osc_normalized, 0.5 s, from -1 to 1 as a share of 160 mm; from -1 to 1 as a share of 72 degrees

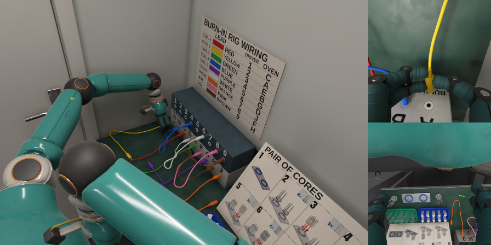R 198 -64 326, 1 0 -100, 0 100 0, 126, tips 0 -75 146, 12 74 147, -12 74 147. L 610 495 33, 15 -15 -98, 10 99 -13, 5, tips 0 12 129, 12 -9 130, -12 -10 131. Base. Camera 169 -317 840, 43 63 -64, 85 -52 6

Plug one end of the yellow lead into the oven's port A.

[0.000, 0.000, 0.000, 0.000, 0.000, 0.000, -1.00, 0.000, 0.000, 0.000, 0.000, 0.000, 0.000, 0.000, 0.000, 0.000, 0.078, -0.015, -0.001, 0.000, 0.000, 0.000, 1.00, 0.000, 0.006, 0.006, 0.000, -0.006, 0.006, 0.000, 0.000, 0.000, 0.000, 0.000, 0.000]
